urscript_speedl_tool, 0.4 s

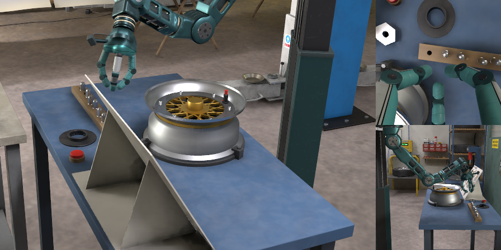R -178 674 1630, -16 98 -15, -6 14 99, 23, tips 0 -20 152, 17 10 152, -17 10 153. Base. Camera 813, 2 44 90, 100 -4 0

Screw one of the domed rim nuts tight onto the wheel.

speedl(in_tool([0.039, 0.019, 0.132, -0.29, -0.37, 0.02]), a=5)
rq_move(215)
set_thumb([0.000, 0.000, 0.000])
set_index([0.000, 0.000, 0.000])
set_middle([0.000, 0.000, 0.000])
set_base([0.000, 0.000, 0.000])
